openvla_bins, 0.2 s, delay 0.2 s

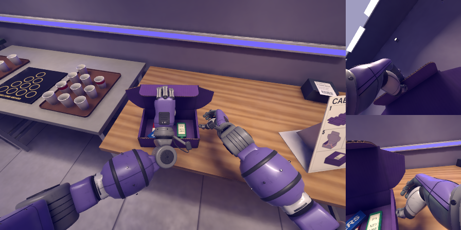R 135 26 648, -50 18 85, 51 -73 45, 38, tips 15 20 125, 21 72 126, 4 73 125, -12 73 122. L -14 -79 541, -1 -67 75, -1 75 67, 0, tips 15 -43 123, 21 -56 125, 4 -56 125, -12 -56 121. Base. Head 0 49. Camera 589, 0 -65 -76

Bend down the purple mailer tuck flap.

129 125 120 128 131 131 98 128 128 128 128 128 128 128 128 128 128 128 128 128 128 128 128 128 128 0 128 128 128 128 128 128 128 128 128 128 128 128 128 128 128 128 128
